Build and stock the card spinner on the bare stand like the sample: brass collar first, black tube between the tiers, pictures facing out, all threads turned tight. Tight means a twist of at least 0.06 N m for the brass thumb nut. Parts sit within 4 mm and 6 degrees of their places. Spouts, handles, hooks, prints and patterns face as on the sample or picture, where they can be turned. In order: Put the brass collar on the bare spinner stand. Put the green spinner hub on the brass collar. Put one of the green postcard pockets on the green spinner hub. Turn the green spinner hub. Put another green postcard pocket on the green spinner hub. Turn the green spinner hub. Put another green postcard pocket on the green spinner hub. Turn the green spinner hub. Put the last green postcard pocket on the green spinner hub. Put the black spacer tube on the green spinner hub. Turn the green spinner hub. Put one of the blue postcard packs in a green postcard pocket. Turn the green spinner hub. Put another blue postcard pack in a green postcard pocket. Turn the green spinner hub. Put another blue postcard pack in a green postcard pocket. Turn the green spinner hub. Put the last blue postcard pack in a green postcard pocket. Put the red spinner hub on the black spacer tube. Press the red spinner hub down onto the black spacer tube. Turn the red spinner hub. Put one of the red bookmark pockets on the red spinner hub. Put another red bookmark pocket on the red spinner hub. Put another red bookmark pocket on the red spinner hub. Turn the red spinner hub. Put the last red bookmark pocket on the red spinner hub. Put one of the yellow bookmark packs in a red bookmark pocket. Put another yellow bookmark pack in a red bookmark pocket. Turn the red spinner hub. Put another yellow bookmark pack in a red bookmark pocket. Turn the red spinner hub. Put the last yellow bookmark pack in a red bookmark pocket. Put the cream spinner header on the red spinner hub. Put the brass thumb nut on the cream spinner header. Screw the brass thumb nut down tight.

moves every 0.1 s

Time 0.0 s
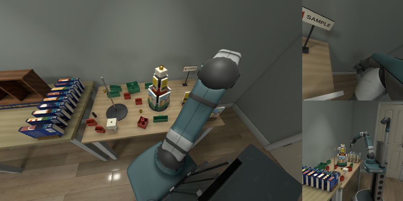C548 R616619408500600500560500580096t515488623i521606624m504606625e550541316 E469549

hold
R493498503500499500500
R483495508500497500500
R468490514500494500500
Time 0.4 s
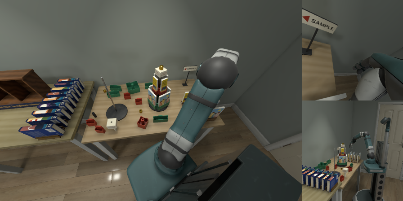C548 R611618410500600500558500582096t515488623i521606624m504606625e548541316 E469549

R453487521500491500500
R443486526500489500500
R439486528500488500500
R438487529500487500500
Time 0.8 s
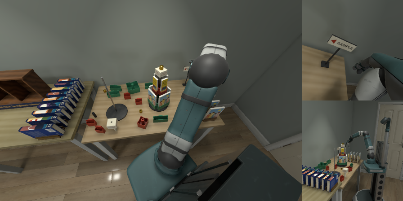C548 R588612420501600500544500590096t515488623i521606624m504606625e541539316 E469549

R438488530500487500500
R437490530500488501500
R436492529500488501500
R435494529500488500500
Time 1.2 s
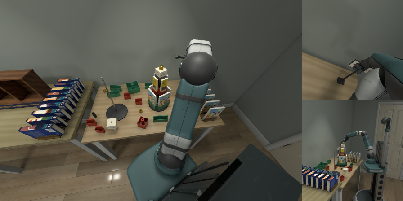C548 R562608432501600500526500596096t515488623i521606624m504606625e535539319 E469549

R435496528500488500500
R434499527500488500500
R434501525501488500500
R433504522501488500500
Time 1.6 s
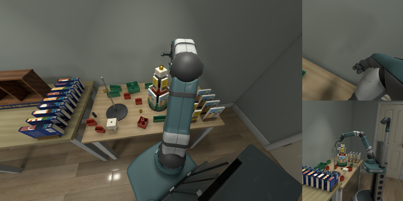C548 R536608442501600500509500600096t515488623i521606624m504606625e529542325 E469549

R432506520500489501500
R432509517500489501500
R432511514500489500500
R432514510501489500500
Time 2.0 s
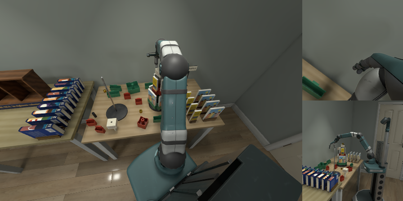C548 R508612449501600499492501600096t515488623i521606624m504606625e521546332 E469549

R433516507501489500500
R433518504500489500500
R433520500500490501500
R434523495500490501500
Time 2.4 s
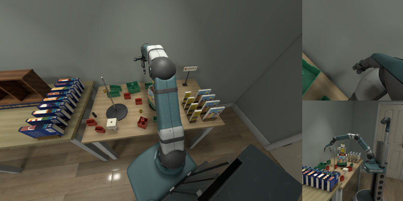C548 R481620450500600500477500597096t515488623i521606624m504606625e512551337 E469549

R435524490500490501500
R438525485501490500500
R439528481500490500500
R442528476500490500500
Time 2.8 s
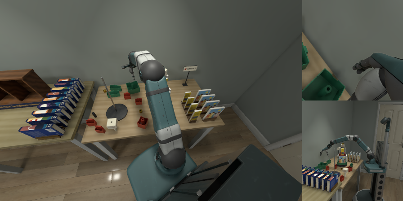C548 R456631443500600500463500593096t515488623i521606624m504606625e503555339 E469549

R445530471500490500500
R452528468501491501500
R460524469500493501500
R471518474500494500500
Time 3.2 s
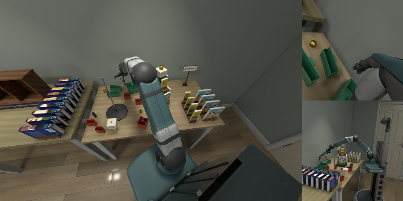C548 R438642431500600500452500588096t515488623i521606624m504606625e495556336 E469549

R481513481500496500500
R490507489
R495503495
R498500499500500500500
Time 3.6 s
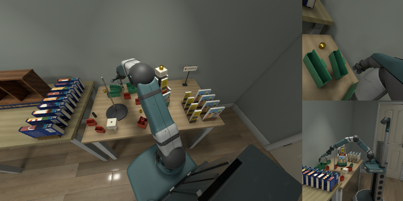C548 R434645426500600500449500586096t515488623i521606624m504606625e493555334 E469549

hold
hold
R500498500
R500494500e500493500
R500487500e500486500
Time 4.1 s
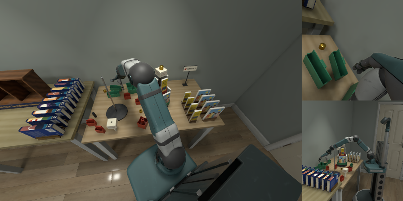C548 R434644426500600500449500586096t515488623i521606624m504606625e493555334 E469549

R501481500e500480500
R501476500e501478499
R500472500e501477498
R500475500e500478499
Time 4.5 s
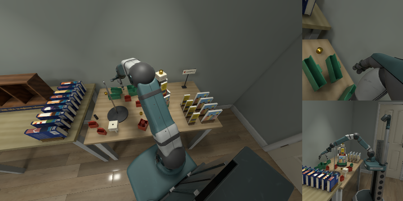C548 R434643427500600500449500586096t515488623i521606624m504606625e493555334 E469549

R500479500e500479500
R500480500e500479500
R500479500e500479500
R500480499e500479500
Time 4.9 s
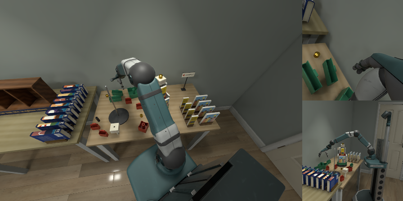C548 R434643427500600500449500586096t515488623i521606624m504606625e493555334 E469549

R500480500e500479500
R500479500e500479500
R500479500e500479500
R500479500e500479500
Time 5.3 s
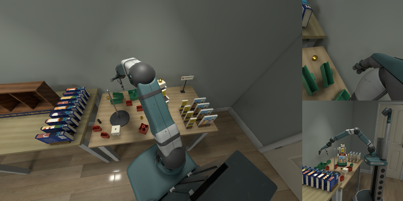C548 R434643426500600500449500586096t515488623i521606624m504606625e493555334 E469549

R500479500e500479500
R500480500e500479500
R500482500e500480501
R500486500e499482502
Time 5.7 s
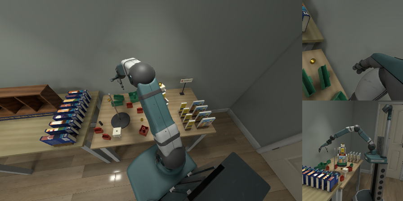C548 R434643426500600500449500586096t515488623i521606624m504606625e493555334 E469549

R500492500e499489501
hold
hold
R500499500
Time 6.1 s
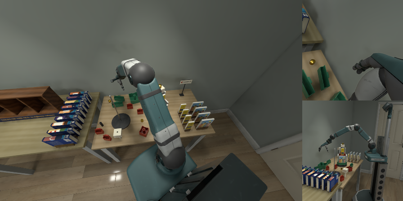C548 R434645426500600500449500586096t515488623i521606624m504606625e493555334 E469549

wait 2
Rm500498500
Ri498500500m500481499
Ri496500500m500456485
Ri495500500m501446462
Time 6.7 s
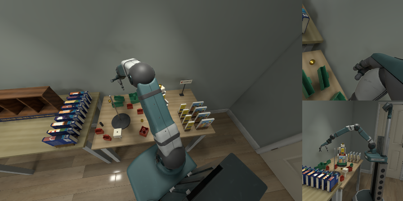C548 R434645426500600500449500586085t515488623i518605624m504571616e493555334 E469549

Rm502461457
Ri498500500m502484470
Rm501496488
Rm500499493
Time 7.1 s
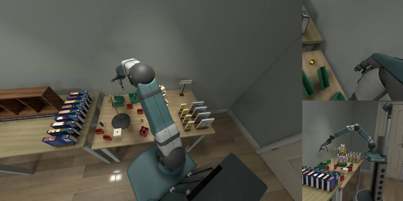C548 R434645426500600500449500586072t515488623i516605624m506544578e493555334 E469549

Rt500501500i500499500
R504504497t500512501i500489501
R510511492t500513501i500487501
R519520484500501500500t500514501i500485501
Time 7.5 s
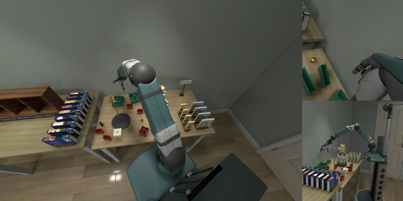C548 R437648424500600500449500586054t515500624i516593625m506544575e494555334 E469549

R526528475500502500500t500513500i500486500
R530532468499502500500t500513500i500487500
R532534463499502500500t500513500i500489500
R533533461500502500500t500506500i500495500m500500499
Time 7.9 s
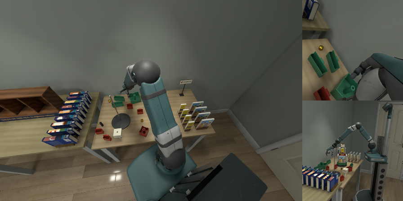C548 R449661410500600500452500588030t515515625i516577625m506544574e498550330 E469549

R534532460500502500500t501517497i501483497m500500497
R534532459499502499500t500502500i500499500m501500500
R533531459499502499500t500505499i500494499
R534531460500503500500t499495501i499506501m500500502
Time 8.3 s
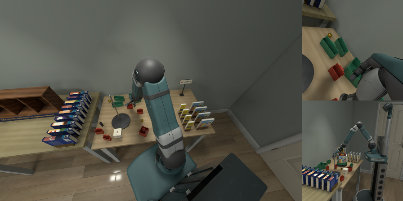C548 R464675393500600500455500589019t515522624i516570624m507543574e501547328 E469549

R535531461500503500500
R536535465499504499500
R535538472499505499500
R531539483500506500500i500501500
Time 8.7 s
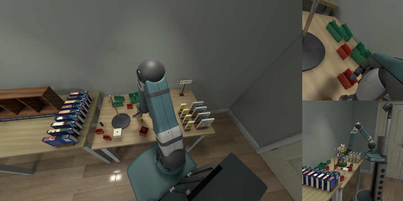C548 R478690380500600500461500592025t515519624i515575625m506543575e502550333 E469549

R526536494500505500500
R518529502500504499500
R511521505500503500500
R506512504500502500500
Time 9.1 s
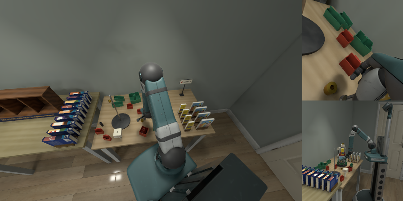C548 R485701380500600500466500594026t515518624i515575625m506543575e502560343 E469549

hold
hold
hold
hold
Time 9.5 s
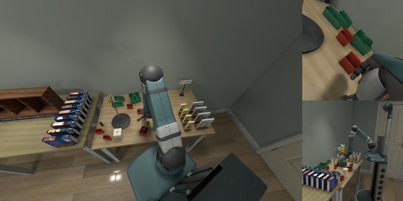C548 R485701381500600500466500594026t515518624i515575625m506543575e502561344 E469549

hold
hold
R501501500t500502500
R503503497501496497500t500503500i500498500m500500499
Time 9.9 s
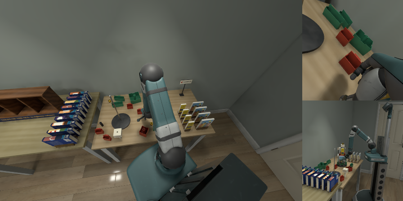C548 R485701381501600500466500594025t515519624i515575625m506543575e502561344 E469549

R505505493502491494500t501508499i501492499m500500498
R509501488503485489500t500503500i500498500m500500499
R512495485504481486500t500498500m500500501
R513488485505478484500
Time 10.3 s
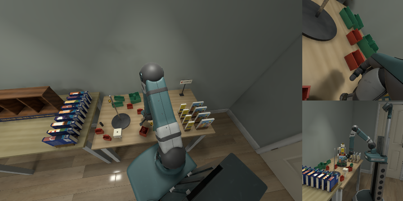C548 R490701376516598508445503584021t515522624i515572625m506543574e502560344 E469549

R513485486505477483500
R513487488505477483500
R513492490504478484500
R511502492504480485500
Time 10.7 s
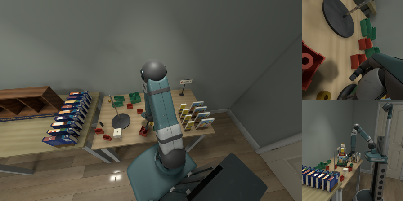C548 R496696372534591523423513562023t515520624i515573625m506543574e504555339 E469549

R509510494503483488500
R507513496502488491500
R505512498501492494500
R503507499
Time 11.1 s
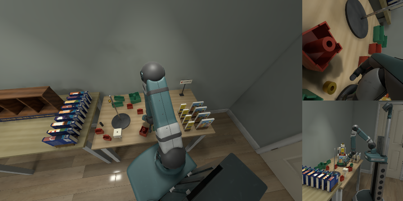C548 R499701370540586532416521549023t515520624i515573625m506543574e503559343 E469549

hold
R500500500
hold
R499498501
R498490504
R496478507501499500500
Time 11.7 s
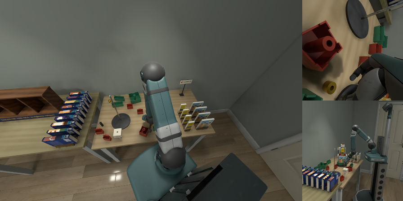C548 R499699371540586532416521550023t515520624i515573625m506543574e504558342 E469549

R493463512
R491450516500499500500
R489443517
R488441517500498500500
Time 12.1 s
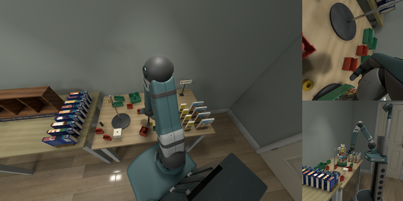C548 R495680377539586533415521548023t515520624i515573625m506543574e509543325 E469549

R488441517
R489442516500499500500
R491447514500499500500
R493456511
